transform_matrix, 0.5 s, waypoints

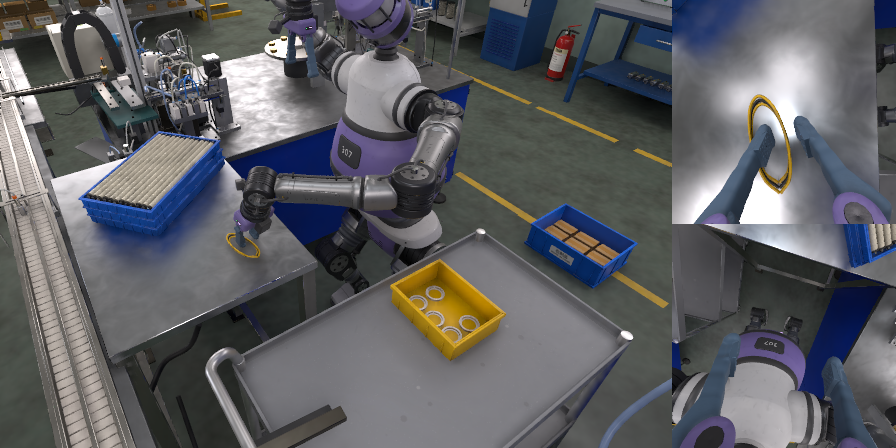R 307 -19 1259, 0 0 -100, 0 -100 0, 100. L 596 174 948, 9 -39 -91, -98 -22 0, 26. Camera 885 1002 1699, -43 -64 -64, -83 56 0
right matrix: 1.000 0.000 0.001 0.307 0.000 -1.000 0.002 -0.019 0.001 -0.002 -1.000 1.259; gripper: 0.100
left matrix: 0.200 -0.976 0.091 0.596 -0.892 -0.220 -0.394 0.174 0.404 -0.002 -0.915 0.948; gripper: 0.026

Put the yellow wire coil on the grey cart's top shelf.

right matrix: 1.000 0.000 0.001 0.308 0.000 -1.000 0.002 -0.019 0.001 -0.002 -1.000 1.259
left matrix: 0.201 -0.975 0.090 0.597 -0.893 -0.220 -0.393 0.174 0.403 -0.002 -0.915 0.946; gripper: 0.000
